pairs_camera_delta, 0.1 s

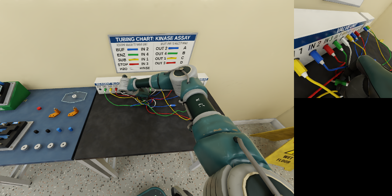R -31 5 788, -2 59 80, 92 -30 24, 0, tips 16 38 123, 16 59 125, 7 45 62, -10 43 56, -22 42 51. Base. Head -24 46. Camera 597, 0 -69 -72

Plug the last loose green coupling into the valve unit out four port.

position x=-2 y=+0 z=-4 rotation rx=+0.9 ry=-4.5 rz=-3.3 thumb thumb_x=+4 thumb_y=+34 thumb_z=-18 index index_x=+7 index_y=-36 index_z=-20 middle middle_x=+0 middle_y=+0 middle_z=+0 ring ring_x=+0 ring_y=+0 ring_z=+0 little little_x=+0 little_y=+0 little_z=+0 | base forward=+0 left=+0 turn_left=+0.0
